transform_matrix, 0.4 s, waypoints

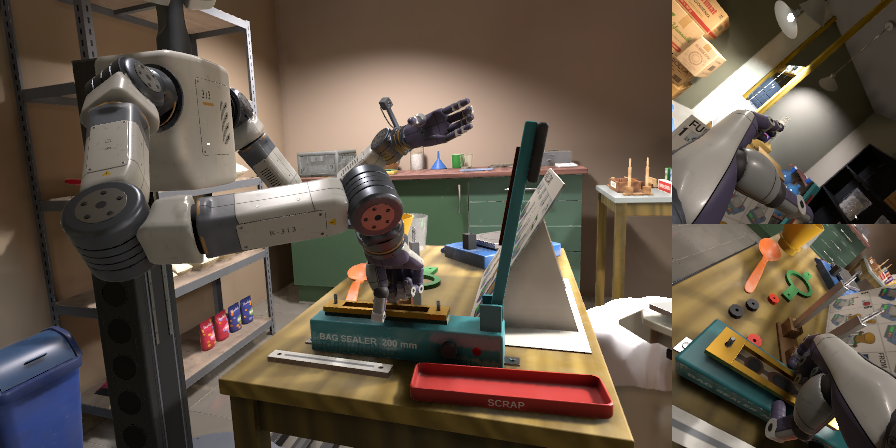R 510 -281 57, 0 0 -100, 19 98 0, 28, tips 16 17 107, 16 77 107, 6 43 74, -10 40 66, -22 39 59. L 607 51 380, 11 -99 12, -96 -14 -22, 96, tips 15 12 123, 21 -106 124, 4 -106 125, -13 -107 122, -28 -104 102. Base. Camera 572 -985 317, -19 97 -16, 98 18 -6
right matrix: -0.982 0.191 -0.001 0.510 0.191 0.982 0.002 -0.281 0.001 0.002 -1.000 0.057; gripper: 0.028; thumb: 0.016 0.017 0.107; index: 0.016 0.077 0.107; middle: 0.006 0.043 0.074; ring: -0.010 0.040 0.066; little: -0.022 0.039 0.059
left matrix: -0.236 -0.965 0.114 0.607 0.093 -0.139 -0.986 0.051 0.967 -0.222 0.123 0.380; gripper: 0.096; thumb: 0.015 0.012 0.123; index: 0.021 -0.106 0.124; middle: 0.004 -0.106 0.125; ring: -0.013 -0.107 0.122; little: -0.028 -0.104 0.102
base: 0.000 0.000 0.000

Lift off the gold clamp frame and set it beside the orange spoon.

right matrix: -0.982 0.191 -0.004 0.510 0.191 0.982 0.004 -0.282 0.005 0.003 -1.000 0.057; gripper: 0.019; thumb: 0.017 0.023 0.107; index: 0.017 0.070 0.108; middle: 0.006 0.043 0.075; ring: -0.011 0.041 0.066; little: -0.021 0.039 0.059
